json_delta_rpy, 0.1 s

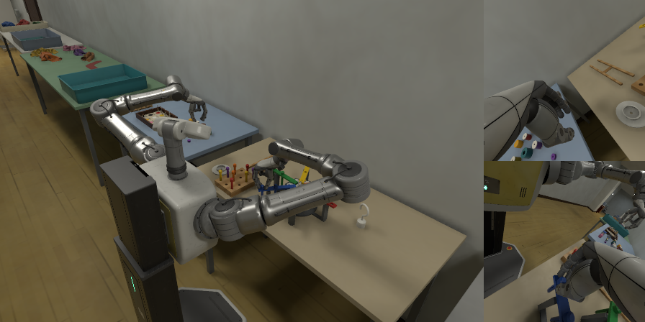R 436 -18 127, -2 0 -100, -36 93 0, 13, tips 16 37 135, 25 67 136, 6 65 136, -11 43 68. L 472 522 247, 0 0 -100, -100 4 0, 28, tips 15 -28 134, 26 -73 136, 7 -73 135, -11 -43 71. Base. Camera -362 -841 952, 54 66 -52, 77 -64 -1

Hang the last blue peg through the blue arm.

{"right": {"position": {"x": 0.1, "y": -0.4, "z": 5.2}, "grip": 0.15}, "left": {"grip": 0.28}}
